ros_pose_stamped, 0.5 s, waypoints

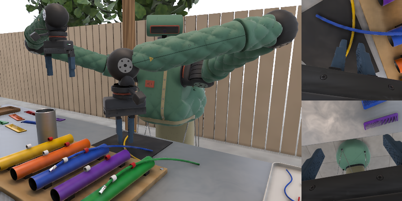R 697 -137 1053, 0 0 -100, 0 -100 0, 110. L 803 230 890, 0 0 -100, 73 -68 0, 19. Camera 1313 587 1127, -86 -46 -20, -47 88 0
right_pose: {position: {x: 0.6970, y: -0.1371, z: 1.0534}, orientation: {x: 1.000, y: 0.000, z: -0.001, w: 0.001}}
right_gripper: {position: 0.1100}
left_pose: {position: {x: 0.8029, y: 0.2302, z: 0.8897}, orientation: {x: 0.916, y: 0.400, z: 0.000, w: 0.001}}
left_gripper: {position: 0.0192}

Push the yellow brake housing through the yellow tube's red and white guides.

right_pose: {position: {x: 0.6968, y: -0.1372, z: 1.0534}, orientation: {x: 1.000, y: 0.000, z: -0.001, w: 0.000}}
left_pose: {position: {x: 0.8037, y: 0.2313, z: 0.8659}, orientation: {x: 0.913, y: 0.408, z: 0.000, w: 0.001}}
